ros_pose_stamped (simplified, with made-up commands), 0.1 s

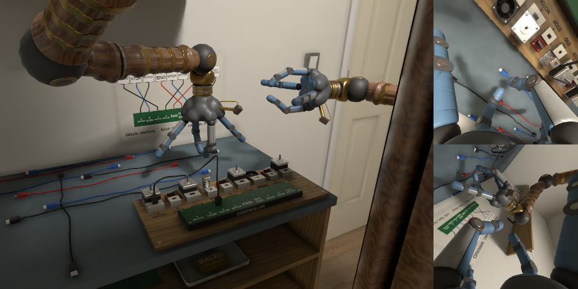R 582 -214 253, 33 94 0, 0 0 100, 23, tips 0 -21 179, 146 0 158, 0 22 179, -144 0 160. L 638 0 71, 0 -1 -100, -100 1 0, 15, tips 0 17 179, 144 0 159, 0 -17 179, -146 0 158. Base. Camera -176 386 451, 82 -44 -37, -47 -88 1
right_pose: {position: {x: 0.5819, y: -0.2138, z: 0.2527}, orientation: {x: 0.119, y: 0.696, z: 0.698, w: 0.120}}
right_gripper: {position: 0.0233}
right_thumb: {thumb_x: 0.0000, thumb_y: -0.0214, thumb_z: 0.1789}
right_index: {index_x: 0.1456, index_y: 0.0000, index_z: 0.1576}
right_middle: {middle_x: 0.0000, middle_y: 0.0215, middle_z: 0.1790}
right_ring: {ring_x: -0.1436, ring_y: 0.0000, ring_z: 0.1598}
left_pose: {position: {x: 0.6379, y: -0.0002, z: 0.0709}, orientation: {x: 0.705, y: -0.709, z: 0.002, w: 0.001}}
left_gripper: {position: 0.0146}
left_thumb: {thumb_x: 0.0000, thumb_y: 0.0173, thumb_z: 0.1788}
left_index: {index_x: 0.1442, index_y: 0.0000, index_z: 0.1593}
left_middle: {middle_x: 0.0000, middle_y: -0.0169, middle_z: 0.1785}
left_ring: {ring_x: -0.1456, ring_y: 0.0000, ring_z: 0.1577}
base: {forward: 0.0000, left: 0.0000, turn_left: 0.000}

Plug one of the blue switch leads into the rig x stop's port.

right_pose: {position: {x: 0.5820, y: -0.2139, z: 0.2527}, orientation: {x: 0.119, y: 0.696, z: 0.698, w: 0.120}}
right_gripper: {position: 0.0232}
right_thumb: {thumb_x: 0.0000, thumb_y: -0.0214, thumb_z: 0.1785}
right_index: {index_x: 0.1458, index_y: 0.0000, index_z: 0.1574}
right_middle: {middle_x: 0.0000, middle_y: 0.0217, middle_z: 0.1781}
right_ring: {ring_x: -0.1461, ring_y: 0.0000, ring_z: 0.1574}
left_pose: {position: {x: 0.6381, y: -0.0007, z: 0.0699}, orientation: {x: 0.705, y: -0.709, z: 0.003, w: 0.001}}
left_gripper: {position: 0.0178}
left_thumb: {thumb_x: 0.0000, thumb_y: 0.0195, thumb_z: 0.1790}
left_index: {index_x: 0.1462, index_y: 0.0000, index_z: 0.1578}
left_middle: {middle_x: 0.0000, middle_y: -0.0193, middle_z: 0.1787}
left_ring: {ring_x: -0.1463, ring_y: 0.0000, ring_z: 0.1571}
base: {forward: 0.0001, left: 0.0001, turn_left: 0.000}
